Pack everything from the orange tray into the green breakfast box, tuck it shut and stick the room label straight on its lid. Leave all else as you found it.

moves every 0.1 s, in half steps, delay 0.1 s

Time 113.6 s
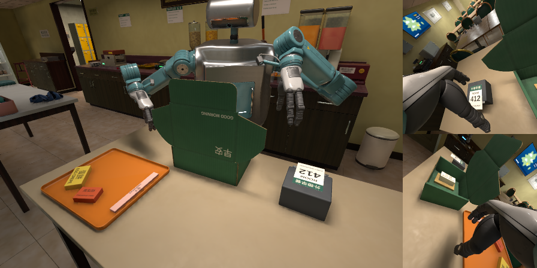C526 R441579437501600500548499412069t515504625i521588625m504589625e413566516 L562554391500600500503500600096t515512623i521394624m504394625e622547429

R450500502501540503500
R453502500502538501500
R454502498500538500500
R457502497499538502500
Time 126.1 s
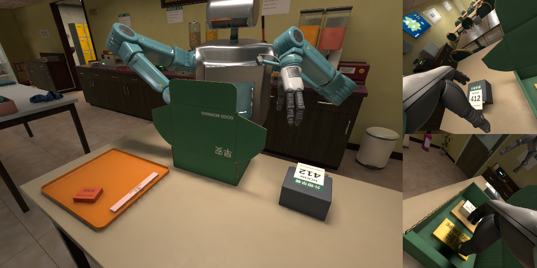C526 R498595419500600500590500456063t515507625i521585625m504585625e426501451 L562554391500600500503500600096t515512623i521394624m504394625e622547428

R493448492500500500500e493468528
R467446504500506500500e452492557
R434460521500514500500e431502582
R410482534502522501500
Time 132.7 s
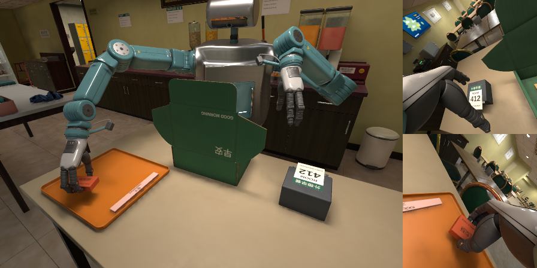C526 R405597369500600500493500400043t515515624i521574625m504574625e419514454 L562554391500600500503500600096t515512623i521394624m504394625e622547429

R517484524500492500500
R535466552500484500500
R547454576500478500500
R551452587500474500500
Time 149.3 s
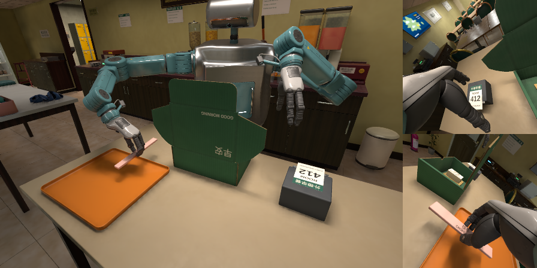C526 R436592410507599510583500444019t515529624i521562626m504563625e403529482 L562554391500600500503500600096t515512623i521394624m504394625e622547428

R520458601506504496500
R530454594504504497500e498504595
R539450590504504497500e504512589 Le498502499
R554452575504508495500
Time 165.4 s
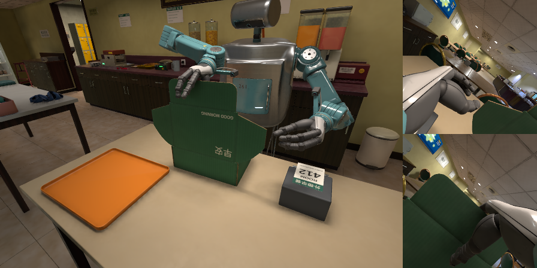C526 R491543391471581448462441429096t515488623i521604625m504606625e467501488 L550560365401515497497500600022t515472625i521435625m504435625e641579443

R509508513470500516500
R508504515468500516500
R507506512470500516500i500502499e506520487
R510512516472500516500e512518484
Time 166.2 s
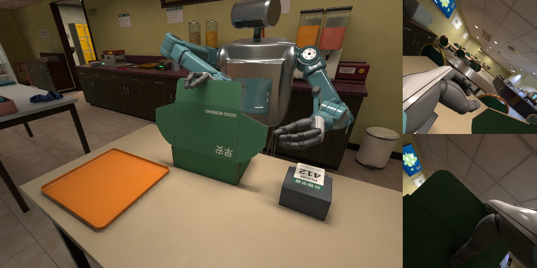C526 R495543397459548423476412458096t515488623i522608623m504606625e468509484 L551560365401515497497500600022t515472625i521435625m504435625e641579443

R505572512491502509500i500499500
R500564500483502512500e510572480
R497556496478502514500i500499501e510582485
R497540496484500510500e506558492
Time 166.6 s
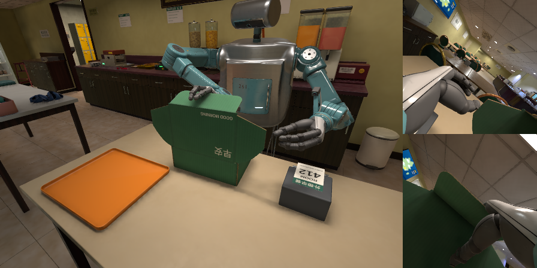C526 R496555400456538419481408467096t515488623i522608623m504606625e469519480 L550560365401515497497500600022t515472625i521435625m504435625e641580443

Ri499498501
Ri499498501
hold
hold
R499474502504502500500t500511502m500495500e487496509
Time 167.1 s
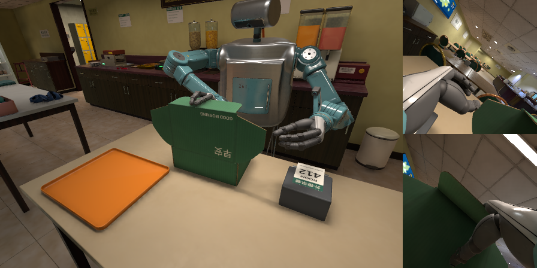C526 R496558399455533417484406471096t515488623i521605624m504606625e470527480 L550560365401515497497500600022t515472625i521435625m504435625e641579443

R503446508505502498500t500516502m500489500e476480517
R513428524506500496500t500515501i500501500m500488500
R523426540505500498500t500511500m500488500
R528430561503500499500t500510500m500488500e488456516
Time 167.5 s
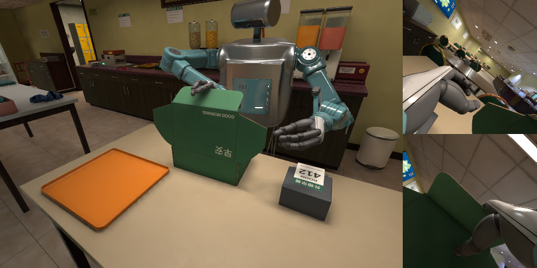C526 R497547403456537418482407468081t515504625i521606624m504594625e466523482 L550560365401515497497500600022t515472625i521435625m504435625e641580443

R523440571500500496500t500512500m500488500e484462519
R483464563499496484500t500515500m500488500e463480540
R436488545496494471500t500512500m500488500e430498571
R404504529497492465500t500510500m500488500e415510597
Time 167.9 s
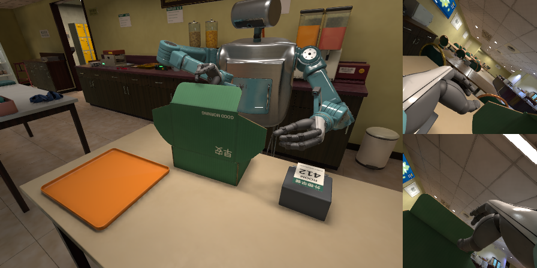C526 R498537416460541418476409467058t515519625i521605625m504579625e462515488 L551560365401515497497500600022t515472625i521435625m504435625e642579443

R397508523495490464500t500504500i500499501m500491500e420514610
R396514521497490465500t501503499i500494502m500499499e430518617
R398516517497490465500t501506498i500491502m500498499e443520617
R408512515495490464500t501508498i500490502m500499499e459518607
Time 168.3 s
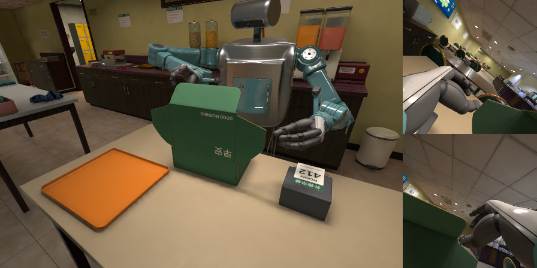C526 R477539420477546414456417467045t515526624i521601626m505571625e445518510 L550560365401515497497500600022t515472625i521435625m504435625e642579443

R424508514495490464500t499497500i501501499m500499500
R446506511498490463500t499498501i501499498m500496500
R463504507498490463500i500494499
R474500503497490465500i500490500m500496501
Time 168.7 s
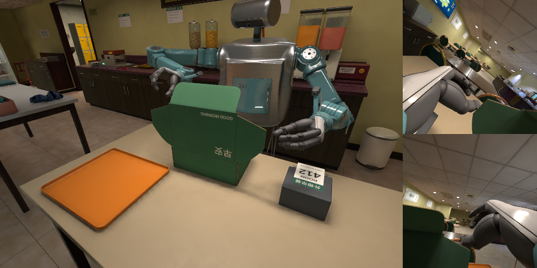C526 R464541423496548412438430465039t515527624i521595626m505568625e439521529 L550560365401515497497500600022t515472625i521435625m504435625e642579443

R479500503497490465500i500488500
R481500502497490465500i500489500
R483502503495490464500i500489500
R481502502495492464500i500488500
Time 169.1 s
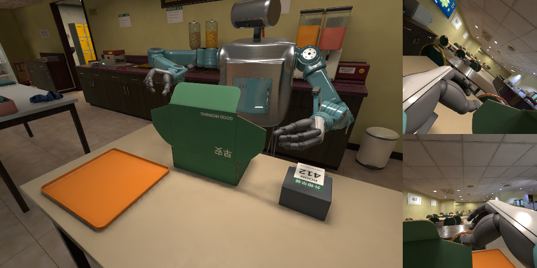C526 R460541423514544411425447461030t515528624i521580626m505565626e438523537 L550560365401515497497500600022t515472625i521435625m504435625e641579443

R481504502497492465500i500488499
R481506502497490465500t501509498i500494499m500497499
R479512501497490465500t502524492i499489496m500492496
R472526498497490465500t500498501i500497501m499501500
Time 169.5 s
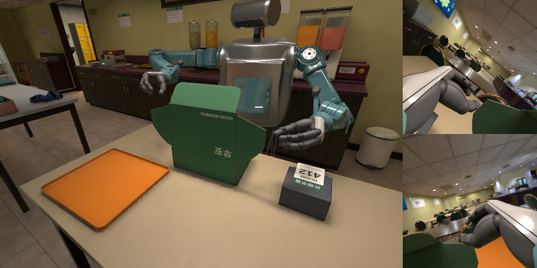C526 R457542424531536412416466457017t516533623i521568625m505563625e438525543 L550560365401515497497500600022t515472625i521435625m504435625e641579443

R470540494497490465500t500500501i500497500m500501500
R470544494496492471500t499487504i501502502m500505502
R474542494498494477500
R476542495500496482500
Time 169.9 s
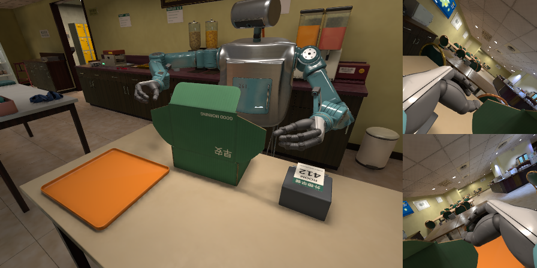C526 R452549423543525413413485452017t515533624i521565625m504564625e438530545 L550560365401515497497500600022t515472625i521435625m504435625e641579443

R476542495498494481500t500497500
R471544495497494479500
R470544497499496479500
R481528498499498488500
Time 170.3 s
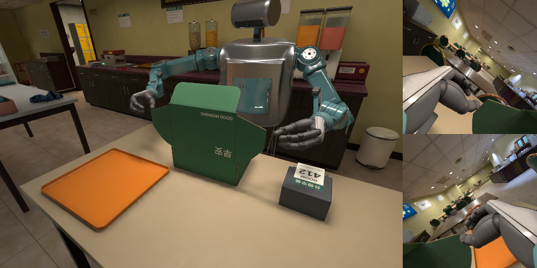C526 R446558422550517415414497449022t515528624i522566626m504565625e439542546 L550560365401515497497500600022t515472625i521435625m504435625e641579443

R492512498498500495500
hold
hold
hold
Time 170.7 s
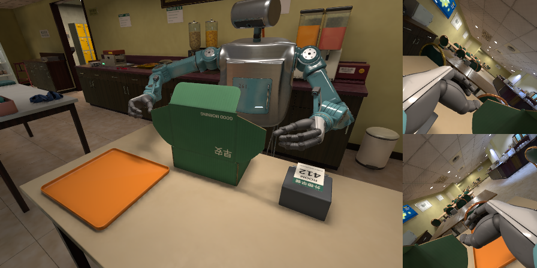C526 R445560422551515415414500448022t515528624i522566626m504565625e440547546 L550560365401515497497500600022t515472625i521435625m504435625e641579443

hold
hold
hold
R503500499
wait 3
R518500486e502510487 L478500505
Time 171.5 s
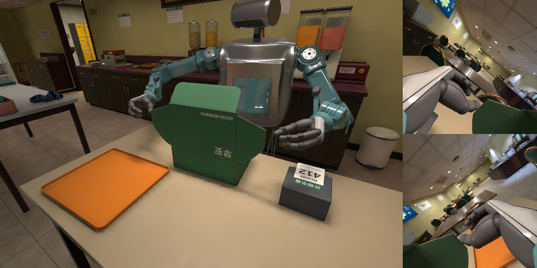C526 R445560422551515415414500448022t515528624i522566626m504565625e440547546 L550560365401515497497500600022t515472625i521435625m504435625e641579443

R535500473500498500500e504520473 L456500512500502500500
R545502466e508526466 L447500517
R546502469e509528467 L448502519
R547504472e511530468 L451502523
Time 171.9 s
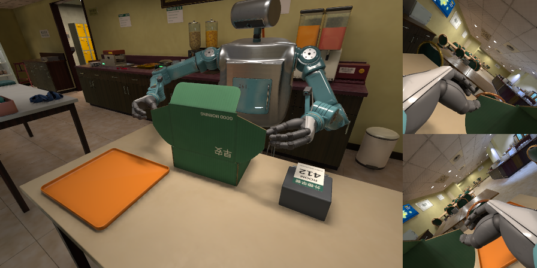C526 R451560417552515416415500448022t515528624i522566626m504565625e441550542 L543560367401515497497500600022t515472625i521435625m504435625e636581443

R545504471500502500500e514534467 L451504523500498500500
R541502475500508500500e519540469 L459502520500492500500
R535502484500516500500e524548474 L469502518500484500500
R524502496500526500500e530558479 L482502518500474500500e441534544
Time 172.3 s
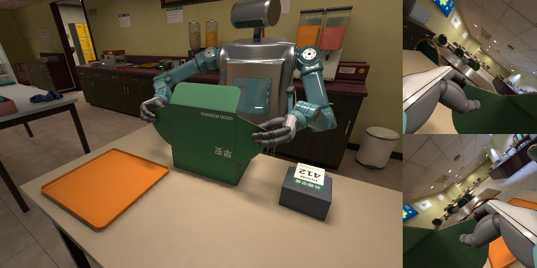C526 R460561411550515415414500450022t515528624i522566626m504565625e444557535 L533561372401515495495500600022t515472625i521435625m504435625e626585446

R516502503500534500500e536562480 L493502514500466500500e442534552
R514500509500538500500e540558477 L501500516500462500500e443528553
R517500511500538500500i499499500e541550471 L503500517500460500500e445522553
R518500513500538500500e542546465 L501500521500460500500e446518552
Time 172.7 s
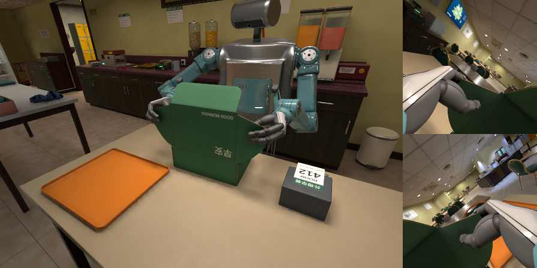C526 R463561411530515406405500470022t515528624i522566626m504565625e451569531 L532561374405515474474500596022t515472625i521434625m504435625e614591456

R522500515500538500500e543542461 L499500524500462500500t500499500e448514548
R526500515500534500500i500498499e543538461 L497500530500468500500e459510542
R533500514498528499500e543532463 L494500535498474499500i500502500e471506533
R536500513497522501500 L493500537498478499500e483504521
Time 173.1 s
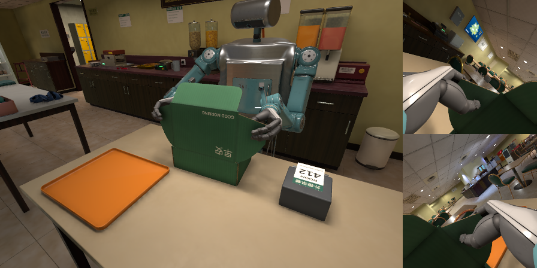C526 R466561414504516401400500496023t515528624i521566626m504565625e459578524 L533561378415515450449499586022t515472625i521433625m504435625e605594465

R534500512499516502500i500498500 L492498534500484500500i500503500e489502513
R522500506500510500500 L492498521500490500500e496500505
R511500501500504500500i500498500 Le497498501
R503500499 L496500503
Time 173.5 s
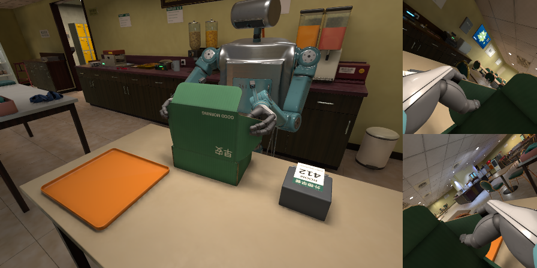C526 R471561417492515401400501508022t515528624i521566625m504565625e465582519 L532561383422515440439499579022t515471625i521434626m504435625e603595469

hold
Li500502499
Rt500502500m500498500 Lt500498500m500502500
R502500501t500505500i501500500m500495500 L498500504t500495500i500501500m500505500
R505500504i500501500m500495500 L499500506t500494500i500499501m500505500e509500491
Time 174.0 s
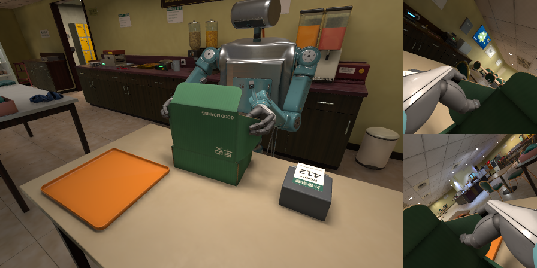C526 R471561417492515401400500508020t515529624i521565625m504564626e466582519 L532561384422515440439500579019t515470625i521436625m504436625e603595469

R506500505t500505500m500499499 L500500509t500495500m500501500e515500487
R508500506t500504500m500500499 L500500509t500495500m500500499e515500487
R508498506t500504500 L500498509t500495500e512498488
R508498506t500504500 L500498509t500495500e514498489
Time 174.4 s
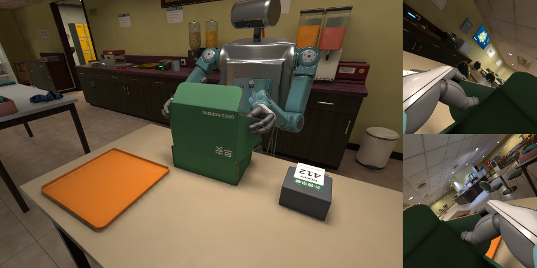C526 R472561418492515401400500508015t515535624i521566625m504565626e466582519 L533561385422515439439500579014t515464625i521434626m504436626e605595467

R508498506t500504500 L500498509t500495500e512498488
R508500506t500504500 L500500509t500498499i500503499e512498488
R506500505t500504500 L500500509t500497498i500506498m500503499e512498488
R508498506t500504500m500498499 L500498509t500493497i500508498m500505498e512498488
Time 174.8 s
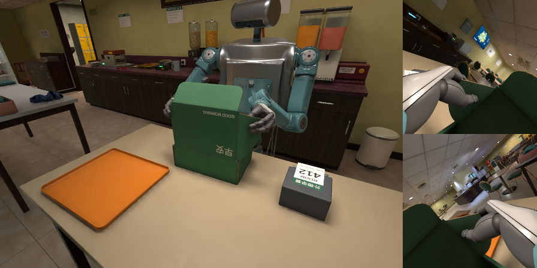C526 R473561419492515401400500508011t515540624i521566625m504566626e466583519 L533561387422515439439500579008t516459624i521435626m504436626e608595465

R507498508t500502499i500498500m500497499 L499498511t501490496i500509498m500506498e512498488
R508498506t500505497i500495499m500495498 L499498511e512498488
R506498505t501509496i500492498m500493498 L499498511e512496488
R508498506i500492498 L500498509e512496488
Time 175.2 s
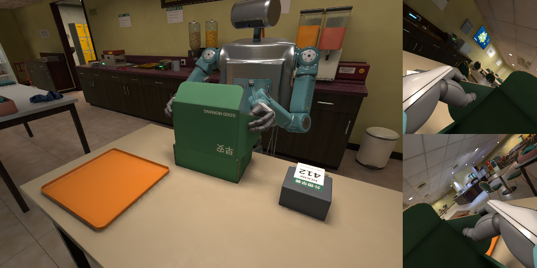C526 R474561421492515401400500508005t516545623i521564625m504565626e466583520 L533561389422515439439500579000t516453622i521439625m504438625e610594462

R508498506m500495498 L499498511e512496490
R511498505 L499500511e510496489
R516500499500502500500t500504498m500495498 L492500512500498500500e500496491
R521500493500504500500 L481500515500496500500e486494493
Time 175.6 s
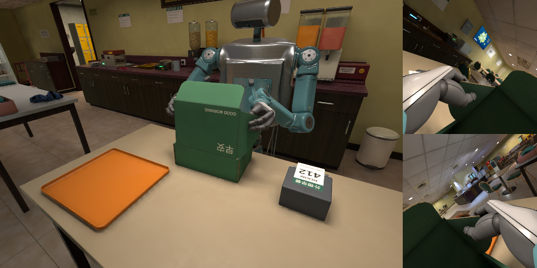C526 R476561422492515402400500509000t516548622i521562625m504563625e467583520 L534561390422515439438500579000t516453622i521440625m504438625e613594460

R527498486500508500500m500496499 L474500516500494500500i499507498e474492494
R529498485500510500500 L470498516500492500500e469490496
R529500490500508500500 L474500516500492500500t500495498e470492501
R527502495498504499500 L481502520500494500500e477498507
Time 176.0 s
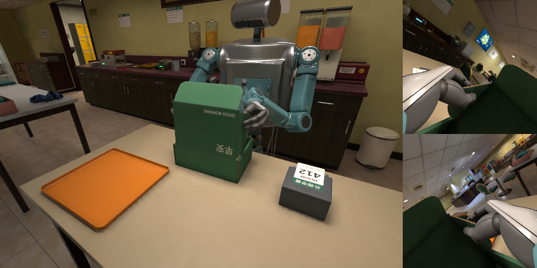C526 R480561420485515402401500515001t516547622i521563625m504562625e472585515 L529561393426515435434500575000t516454622i520439625m504439625e609592459

R522506504498502499500t500506498 L492508521i500507498
R521510512 L498512521
R521520521500498500500i499493498e514518522 L506520529
R524530529e525530536 L509530536
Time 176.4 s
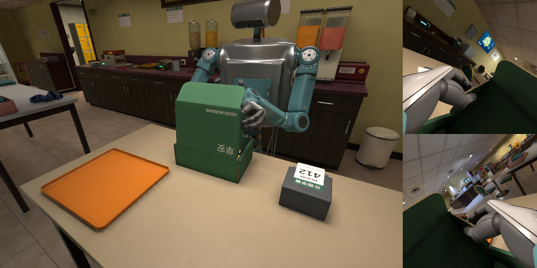C526 R483562422482514403402500518002t516547622i521565625m504564626e476587513 L529562396428514432432500573001t516455622i521438625m504438625e607593461

R525540532e522530542 L513540537
R524546529 L512548535
R518552527 L512552530
R513556524 L511556523
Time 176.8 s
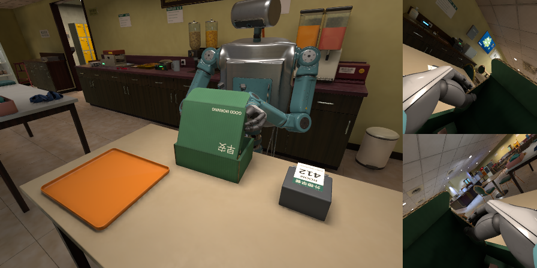C526 R487569429482513403402500518002t515547622i521564625m504564626e479592520 L534569404428513432432500573001t515455622i521438625m504439625e612596466

R507554521 L512556517
R504550520 L513550515e533508514
R503536512 L511536510
R502520505t502507497i500495499 L503520504t502492497m500501499
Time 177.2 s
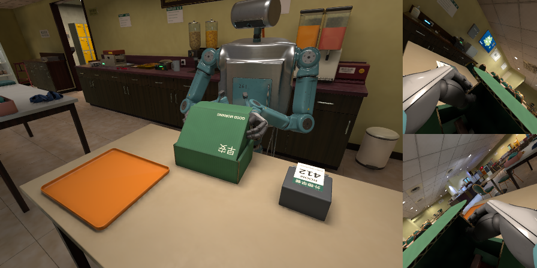C526 R488579434483514402401500517001t515546622i521562624m504562625e480594529 L537578408427514433432500573001t514455623i521440625m504440625e619599471

L498510499
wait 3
R499504497t502504498i500497499m500499499 Lt504492497i500505498m500501500
Rt500501500i500499500m500499500
R498504499t500499500i500501500m500501500
Rt500499500i500502500m500502500
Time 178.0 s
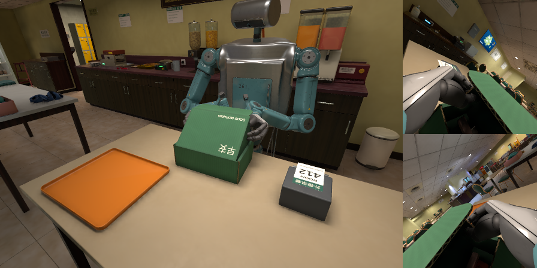C526 R488580434483514402401500517001t515546622i522562624m504563625e480594530 L537580408427514433432500574001t515455623i521440624m504439625e620599471

R496502498t500498500i500503500m500503500
Rt500497500i500503500m500503500
Rt500486501i500509501m500508500 L497504501
Rt500478502i499514501m500512500
